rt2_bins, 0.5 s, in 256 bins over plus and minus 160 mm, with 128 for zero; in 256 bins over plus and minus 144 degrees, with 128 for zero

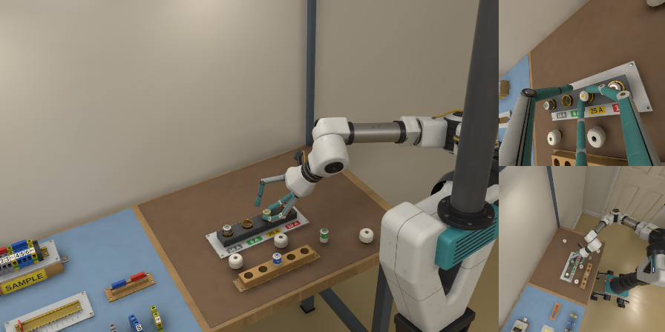R 587 -6 61, 52 33 -79, -64 -45 -62, 29, tips 0 -28 200, 16 8 202, -16 7 202. Base. Camera -414 663 1090, 69 -43 -59, -56 -83 -5

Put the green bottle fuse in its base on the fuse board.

0 82 98 151 126 131 137 187 128 123 128 135 134 127 120 133 127 128 128 128
